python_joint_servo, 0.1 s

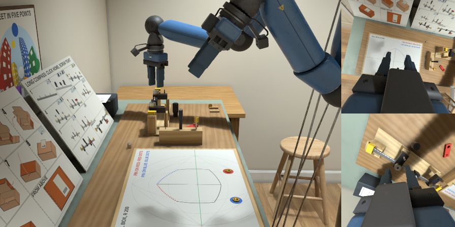R joints 11 28 76 0 -104 125, 591 -319 144, 0 0 -100, -69 72 0, 40. L joints 10 -1 145 6 -108 -6, 458 257 320, 59 0 -81, 0 -100 0, 40. Torso joints 826. Base. Camera 491 1032 475, 3 -95 -32, -100 -3 -1
right.servo_j([0.199, 0.492, 1.318, 0.000, -1.812, 2.179])
right.gripper.move(0.040)
left.servo_j([0.167, -0.017, 2.523, 0.104, -1.880, -0.099])
left.gripper.move(0.040)
torso.move(0.826)
base.move(0.000, 0.000, 0.000)

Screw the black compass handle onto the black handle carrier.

right.servo_j([0.197, 0.491, 1.330, -0.001, -1.821, 1.823])
